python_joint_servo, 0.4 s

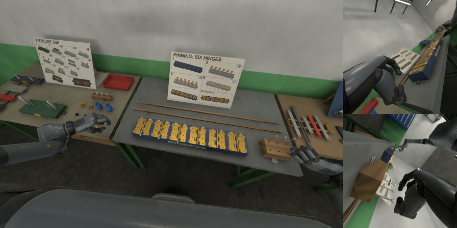R joints -7 46 7 38 -31 100 -23, 412 -538 115, 97 23 -6, -22 96 20, 7, tips 17 30 107, 25 63 109, 6 44 74, -13 40 66. L joints 12 89 -70 91 29 57 27, 438 369 95, 37 -52 -77, -45 63 -64, 15, tips 17 -24 108, 26 -68 109, 6 -44 75, -13 -40 67. Torso joints 780. Base. Head 6 54. Camera 123 7 676, 59 6 -81, 10 -99 0
right.servo_j([-0.116, 0.800, 0.118, 0.666, -0.543, 1.752, -0.394])
right.gripper.move(0.007)
right.move_thumb(0.017, 0.030, 0.107)
right.move_index(0.025, 0.063, 0.109)
right.move_middle(0.006, 0.044, 0.074)
right.move_ring(-0.013, 0.040, 0.066)
left.servo_j([0.204, 1.549, -1.223, 1.589, 0.498, 0.998, 0.467])
left.gripper.move(0.015)
left.move_thumb(0.017, -0.024, 0.108)
left.move_index(0.026, -0.068, 0.109)
left.move_middle(0.006, -0.044, 0.075)
left.move_ring(-0.013, -0.040, 0.067)
torso.move(0.780)
base.move(0.000, 0.000, 0.000)
head.move(0.100, 0.940)

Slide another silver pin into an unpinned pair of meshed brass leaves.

right.servo_j([-0.078, 0.799, 0.106, 0.621, -0.537, 1.750, -0.389])
right.move_thumb(0.017, 0.031, 0.107)
left.servo_j([0.203, 1.550, -1.223, 1.590, 0.499, 0.999, 0.466])
left.gripper.move(0.016)
left.move_thumb(0.017, -0.024, 0.109)
left.move_middle(0.006, -0.044, 0.074)
head.move(0.103, 0.940)
